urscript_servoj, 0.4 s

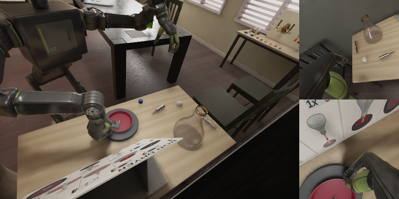R joints 84 28 -90 76 -91 85 -42, 546 -103 803, -3 63 -77, -2 -77 -63, 0, tips 13 42 123, 23 48 125, 6 54 125, -10 41 61, -22 40 55. L joints 80 62 -42 102 71 -98 30, 495 347 1051, 0 0 -100, -100 0 0, 96, tips 15 12 123, 21 -106 124, 4 -106 125, -13 -107 122, -28 -104 102. Torso joints 320. Base. Camera 836 -309 1379, -34 61 -71, 79 60 13
servoj([1.4624, 0.4895, -1.5789, 1.3279, -1.5968, 1.4822, -0.7381]) # right
rq_move(255) # right
set_thumb([0.013, 0.042, 0.123]) # right
set_index([0.023, 0.048, 0.125]) # right
set_middle([0.006, 0.054, 0.125]) # right
set_ring([-0.010, 0.041, 0.061]) # right
set_little([-0.022, 0.040, 0.055]) # right
servoj([1.3908, 1.0779, -0.7378, 1.7887, 1.2371, -1.7113, 0.5318]) # left
rq_move(0) # left
set_thumb([0.015, 0.012, 0.123]) # left
set_index([0.021, -0.106, 0.124]) # left
set_middle([0.004, -0.106, 0.125]) # left
set_ring([-0.013, -0.107, 0.122]) # left
set_little([-0.028, -0.104, 0.102]) # left
set_torso([0.320])
set_base([0.000, 0.000, 0.0000])

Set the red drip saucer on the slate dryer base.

servoj([1.4689, 0.4895, -1.5773, 1.3342, -1.5924, 1.4907, -0.7335]) # right
rq_move(202) # right
set_thumb([0.014, 0.029, 0.124]) # right
set_index([0.024, 0.064, 0.126]) # right
set_middle([0.006, 0.063, 0.126]) # right
set_ring([-0.010, 0.041, 0.064]) # right
set_little([-0.021, 0.039, 0.059]) # right
servoj([1.3910, 1.0787, -0.7374, 1.7899, 1.2377, -1.7117, 0.5324]) # left
set_base([0.000, 0.000, 0.0001])
